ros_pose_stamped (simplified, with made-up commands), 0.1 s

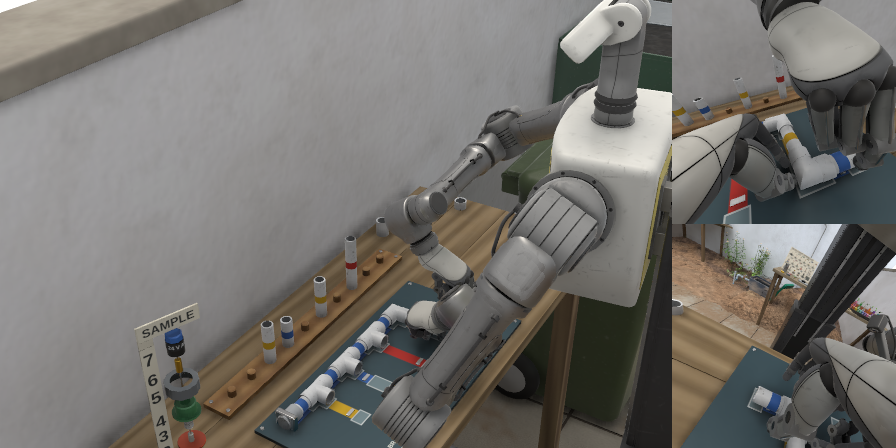R 357 -158 76, -3 -13 -99, -97 23 0, 37, tips 13 14 134, 16 87 135, 7 47 80, -11 43 71. L 377 -77 32, -5 -40 -91, -99 13 0, 3, tips 16 -37 134, 17 -65 135, 7 -47 80, -11 -43 72. Base. Camera -135 1336 1245, 40 -75 -52, -89 -45 -4
right_pose: {position: {x: 0.3575, y: -0.1578, z: 0.0757}, orientation: {x: 0.617, y: -0.784, z: 0.042, w: 0.053}}
right_gripper: {position: 0.0369}
right_thumb: {thumb_x: 0.0125, thumb_y: 0.0137, thumb_z: 0.1340}
right_index: {index_x: 0.0160, index_y: 0.0868, index_z: 0.1355}
right_middle: {middle_x: 0.0069, middle_y: 0.0469, middle_z: 0.0800}
right_ring: {ring_x: -0.0110, ring_y: 0.0435, ring_z: 0.0707}
left_pose: {position: {x: 0.3765, y: -0.0772, z: 0.0318}, orientation: {x: 0.643, y: -0.737, z: 0.138, w: 0.156}}
left_gripper: {position: 0.0028}
left_thumb: {thumb_x: 0.0163, thumb_y: -0.0369, thumb_z: 0.1343}
left_index: {index_x: 0.0170, index_y: -0.0649, index_z: 0.1353}
left_middle: {middle_x: 0.0066, middle_y: -0.0470, middle_z: 0.0801}
left_ring: {ring_x: -0.0106, ring_y: -0.0435, ring_z: 0.0715}
base: {forward: 0.0000, left: 0.0000, turn_left: 0.000}

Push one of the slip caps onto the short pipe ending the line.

right_pose: {position: {x: 0.3760, y: -0.1828, z: 0.0767}, orientation: {x: 0.573, y: -0.819, z: 0.015, w: 0.018}}
right_gripper: {position: 0.0372}
right_thumb: {thumb_x: 0.0129, thumb_y: 0.0139, thumb_z: 0.1340}
right_index: {index_x: 0.0159, index_y: 0.0870, index_z: 0.1355}
right_middle: {middle_x: 0.0063, middle_y: 0.0476, middle_z: 0.0794}
right_ring: {ring_x: -0.0110, ring_y: 0.0434, ring_z: 0.0712}
left_pose: {position: {x: 0.3765, y: -0.0779, z: 0.0317}, orientation: {x: 0.643, y: -0.737, z: 0.138, w: 0.156}}
left_gripper: {position: 0.0030}
left_thumb: {thumb_x: 0.0156, thumb_y: -0.0362, thumb_z: 0.1343}
left_index: {index_x: 0.0169, index_y: -0.0654, index_z: 0.1353}
left_middle: {middle_x: 0.0062, middle_y: -0.0469, middle_z: 0.0796}
left_ring: {ring_x: -0.0106, ring_y: -0.0435, ring_z: 0.0716}
base: {forward: -0.0001, left: 0.0001, turn_left: 0.001}
